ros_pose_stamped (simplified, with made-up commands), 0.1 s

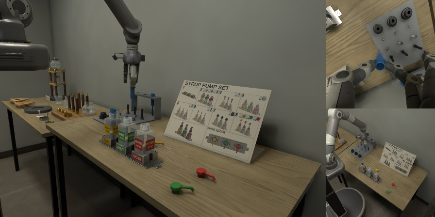R 578 196 231, 2 5 -100, 32 95 5, 18, tips 0 -23 175, 30 103 172, 0 18 178, -30 102 173. Base. Camera 88 -882 381, 52 82 -23, 85 -53 3
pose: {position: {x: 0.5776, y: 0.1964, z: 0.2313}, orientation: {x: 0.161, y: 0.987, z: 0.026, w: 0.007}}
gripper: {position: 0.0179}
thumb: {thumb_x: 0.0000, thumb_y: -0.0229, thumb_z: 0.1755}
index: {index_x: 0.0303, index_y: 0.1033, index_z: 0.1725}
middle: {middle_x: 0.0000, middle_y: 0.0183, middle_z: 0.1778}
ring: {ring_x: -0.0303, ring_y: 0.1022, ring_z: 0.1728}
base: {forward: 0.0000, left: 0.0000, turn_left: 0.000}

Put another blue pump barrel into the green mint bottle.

pose: {position: {x: 0.5530, y: 0.1509, z: 0.2431}, orientation: {x: 0.173, y: 0.985, z: 0.023, w: 0.006}}
gripper: {position: 0.0033}
thumb: {thumb_x: 0.0000, thumb_y: -0.0116, thumb_z: 0.1716}
index: {index_x: 0.0303, index_y: 0.0978, index_z: 0.1748}
middle: {middle_x: 0.0000, middle_y: 0.0001, middle_z: 0.1707}
ring: {ring_x: -0.0303, ring_y: 0.0967, ring_z: 0.1753}
